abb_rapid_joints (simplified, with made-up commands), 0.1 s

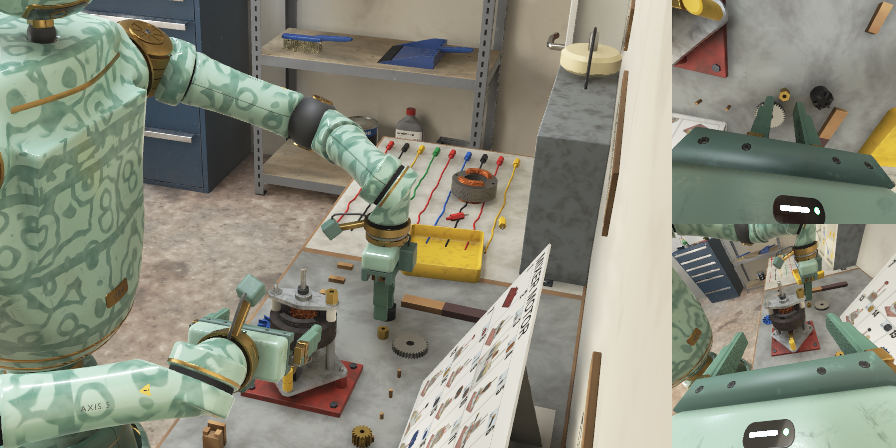R joints 63 60 -67 103 -54 62 -98, 455 -135 192, -4 95 -30, 100 4 0, 110. L joints 71 31 -70 89 104 -115 -88, 526 163 59, 1 0 -100, -2 100 0, 28. Torso joints 301. Base. Camera 818 -995 823, -27 84 -46, 95 32 2
T_ROB_R: MoveAbsJ [63.1,59.8,-66.8,103.1,-53.9,61.7,-98.4], v10, fine, tool0;
T_ROB_R: g_MoveTo 110.0;
T_ROB_L: MoveAbsJ [71.1,30.7,-70.1,88.9,104.0,-114.8,-87.8], v10, fine, tool0;
T_ROB_L: g_MoveTo 27.9;
Set_torso [301.2];
Set_base [0.0,0.0,0.0];

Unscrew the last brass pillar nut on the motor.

T_ROB_L: MoveAbsJ [78.0,31.7,-71.2,92.0,113.5,-120.6,-81.5], v300, fine, tool0;
